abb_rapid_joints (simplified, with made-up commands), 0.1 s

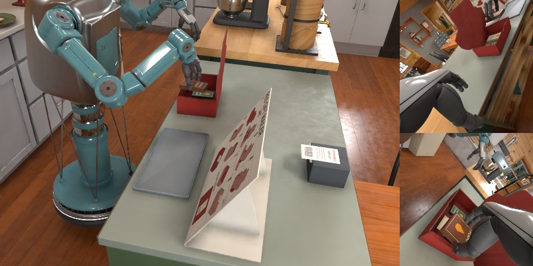R joints 62 25 -36 97 72 -90 -38, 529 -100 131, 14 -2 -99, 10 100 0, 49, tips 15 13 124, 22 77 126, 4 78 125. L joints 6 52 29 131 73 -94 -2, 392 370 142, 0 0 -100, -90 43 0, 75, tips 15 -2 124, 21 -92 126, 4 -92 125. Torso joints 261. Base. Camera 796 -1318 739, -15 82 -56, 98 21 4
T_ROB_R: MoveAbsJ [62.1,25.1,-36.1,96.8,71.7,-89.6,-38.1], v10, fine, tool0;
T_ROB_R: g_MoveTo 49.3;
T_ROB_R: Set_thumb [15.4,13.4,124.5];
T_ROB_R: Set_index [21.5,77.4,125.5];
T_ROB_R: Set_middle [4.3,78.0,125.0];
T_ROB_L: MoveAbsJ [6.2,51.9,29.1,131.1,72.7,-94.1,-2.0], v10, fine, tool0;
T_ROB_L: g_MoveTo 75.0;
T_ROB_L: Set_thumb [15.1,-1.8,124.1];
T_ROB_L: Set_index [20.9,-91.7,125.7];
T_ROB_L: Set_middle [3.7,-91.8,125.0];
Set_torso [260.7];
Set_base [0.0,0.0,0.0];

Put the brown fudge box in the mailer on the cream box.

T_ROB_R: MoveAbsJ [65.3,19.3,-39.1,91.4,73.2,-90.4,-43.0], v300, fine, tool0;
T_ROB_R: g_MoveTo 34.5;
T_ROB_R: Set_thumb [16.2,24.9,123.3];
T_ROB_R: Set_index [21.2,68.5,124.5];
T_ROB_R: Set_middle [4.3,74.0,124.1];
T_ROB_L: MoveAbsJ [6.1,51.8,29.2,131.1,72.8,-94.0,-2.0], v10, fine, tool0;
T_ROB_L: Set_middle [3.7,-92.0,125.0];
